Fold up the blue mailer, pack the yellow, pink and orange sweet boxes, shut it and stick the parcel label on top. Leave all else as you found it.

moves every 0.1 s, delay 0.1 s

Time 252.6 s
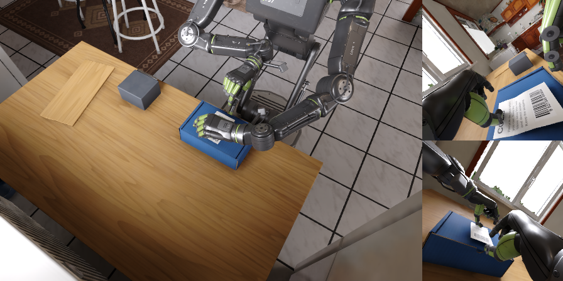C559 R519701408465577446445437445007t515531625i516563625m507543574r490540566l478539559e482689482 L494705381447582521576557469028t516482621i515422625m506456575r490459566l478461560e598675402

Lt499512501
hold
L501508501t499512501
hold
R498499502501499500500t500489500i499511500 Lt499512501
R493498506502496501500t500485500i499515500e491503514 L501507501t499512501
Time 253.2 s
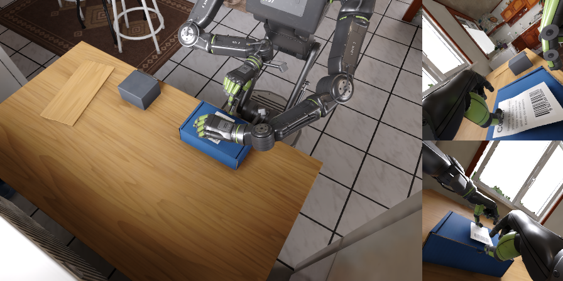C559 R519701408465577446445437445008t515530625i516564625m507543574r490540566l478539559e482689482 L495705381447582521576557469026t516481621i515422625m506456575r490459566l478461560e598675402

R487496510502492501500e483502523 L503507504t499512501
R483496513503489501500i500505500 L506507509t499512501
R481495514504488502500 L510507513t500511502
R481494515504488502500 L511506515t503512502
R482494515504488502500 L512506515500500499500t504512502
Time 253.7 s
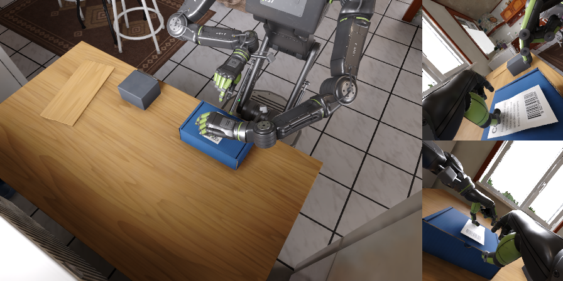C559 R512699414472579446458439433029t514516625i515578625m507543574r490540566l478539559e471686493 L497705384447582521576557469025t512479620i515422625m506456575r490459566l478461560e602677402

R481495515505488501500 L512506515t505512502
R478494514505488501500e468469533 L511506515t505511502
R473492512505488500500e469462536 L511506515t506511502
R468491510505490500500e473460539 L511506516
R465490507506491499500 L512506515t507512502
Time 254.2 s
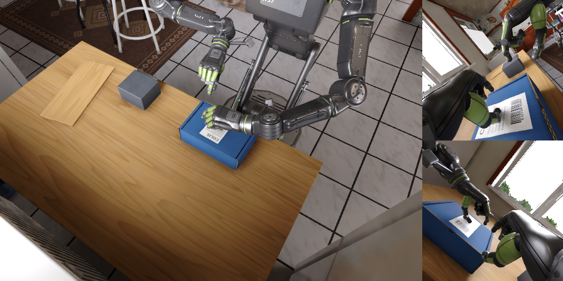C559 R499696421483584448475445420029t514516625i515577625m507543574r490540566l478539559e454672511 L502705391447582520576557469025t514479621i515422625m506456575r490459566l478461560e611679402

R465489505506492499500 L512505515
R465489505506493498500 L511505515t504512502
R468490504505494498500 L511505515t503512502e514502501
R475491503503495499500 L512505515
R484494502502496500500 L510506512t503513502
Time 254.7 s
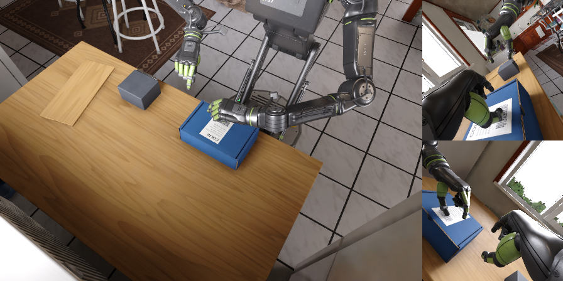C559 R481692424491589456485455412029t514516625i515577625m507543574r490540566l478539559e446653529 L507705398447582520576557469026t517480622i515422625m506456575r490459566l478461560e618680403

R494497501 L506506507t502513502
hold
L503506503t502514502
Lt502515501
hold
Lt502516501
Lt502517501
R502499500
Lt502518501
hold
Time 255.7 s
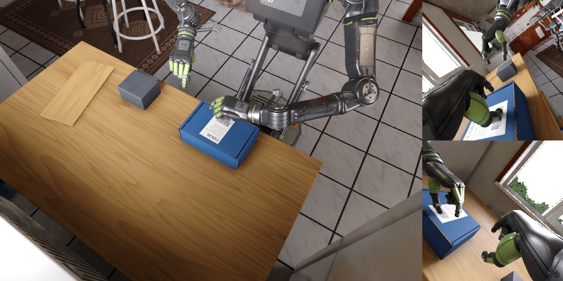C559 R478691424492590457487456411029t514516625i515577625m507543574r490540566l478539559e445649533 L508705400447582521576557469026t516480623i515422625m506456575r490459566l478461560e621680403

Lt502519501
hold
Lt502519501
L503506502t502520501
hold
L503506501t502520500
L503506501
Lt502520500
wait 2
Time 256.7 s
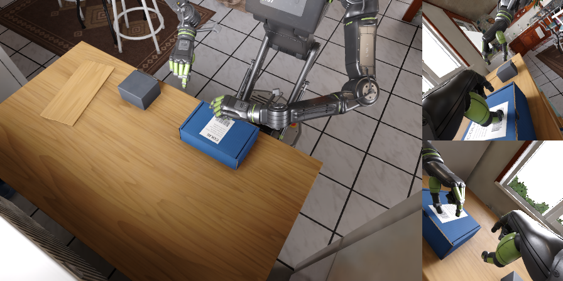C559 R478691424492590457487456411029t514516625i515577625m507543574r490540566l478539559e445649532 L508704400447582521576557469029t515483624i515422625m506456575r490459566l478461560e621680403

Rt500491500i500509500 L504495501t502532497i500489500
Rt500479500i500521500 L504484500t503546491i500477500
Rt501476499i501523499 L507477496499499499500t503545486i500478499
Rt501481498i501517498 L513475493499499499500t501529486i500485497
Ri500508498 L525479486499497497500t497495502
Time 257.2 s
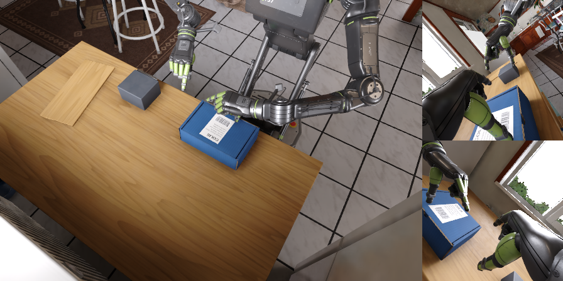C559 R478691424492590457487456411063t515493625i515600625m507543574r490540566l478539559e445650532 L510697399448583520577556469086t519528616i515398625m506456575r490459566l478461560e623677401

L536486479499496496500t496484508e529483495
L541489476499496496500t497483508e532483497
Ri500501500 L541489475499496495500t499490504
L540490475498495495500
L540490476498495495500
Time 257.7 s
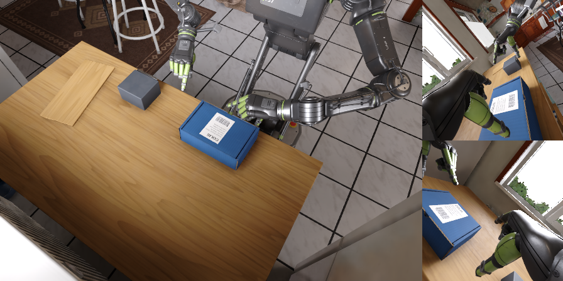C559 R478691424492590457487456411072t516488623i515606623m507543574r490540566l478539559e446649533 L529690387454587514583549474071t515513623i515398625m506456575r490459566l478461560e638668398

L540491476499496495500
R501499501 L538490477499496495500
L533492480499496496500e520484503
L526493485499497496500
L514496492
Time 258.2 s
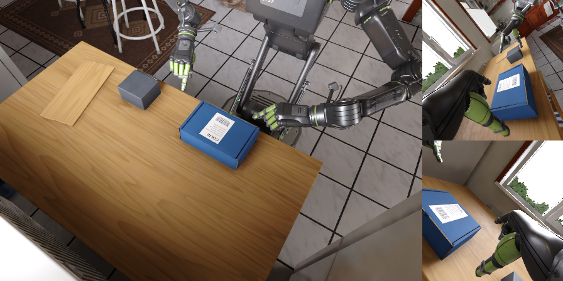C559 R478691424492590457487456411072t515488623i515606624m507543574r490540566l478539559e446649533 L549686375460591509589541480070t515512623i515398625m506456575r490459566l478461560e652660401

L504498498
hold
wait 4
R500499502
hold
R500499501
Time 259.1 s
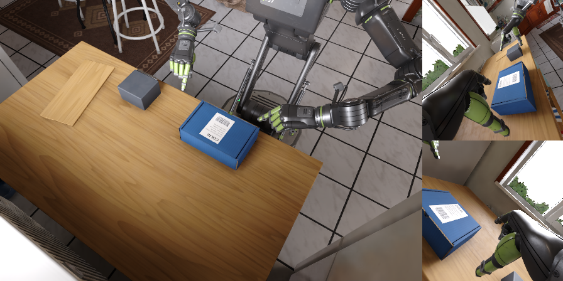C559 R478691424492590457487456411072t515488623i515606624m507543574r490540566l478539559e446649533 L551686373461592508590539481070t515512623i515398625m506456575r490459566l478461560e653659401

hold
hold
hold
hold
hold
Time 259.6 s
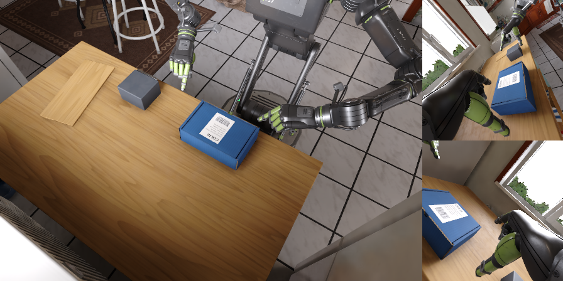C559 R478691424492590457487456411072t515488623i515606624m507543574r490540566l478539559e446649533 L551686373461592508590539481070t515512623i515398625m506456575r490459566l478461560e653659401

hold
hold
hold
hold
hold
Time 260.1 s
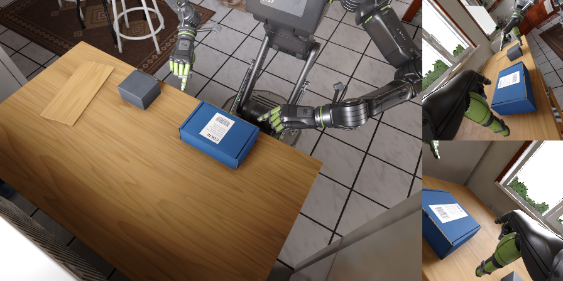C559 R478691424492590457487456411072t515488623i515606624m507543574r490540566l478539559e446649533 L551686373461592508590539481070t515512623i515398625m506456575r490459566l478461560e653659401

done
